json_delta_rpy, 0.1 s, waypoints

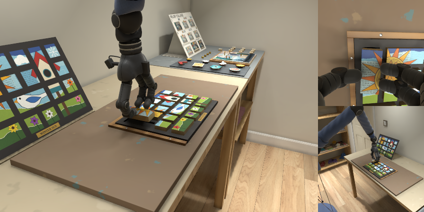R 587 -651 868, -11 -7 -99, -52 -85 12, 29, tips 0 -27 159, 15 25 160, -15 25 160. Base. Camera 594 104 1190, -8 -92 -38, -100 8 3

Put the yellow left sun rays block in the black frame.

{"arm": {"position": {"x": -3.9, "y": 0.7, "z": 0.1}, "rotation": {"roll": -0.2, "pitch": 0.4, "yaw": 2.1}, "grip": 0.09, "thumb": {"thumb_x": 0.0, "thumb_y": 4.9, "thumb_z": -2.3}, "index": {"index_x": 0.0, "index_y": -3.8, "index_z": -1.3}, "middle": {"middle_x": 0.0, "middle_y": -3.8, "middle_z": -1.3}}}
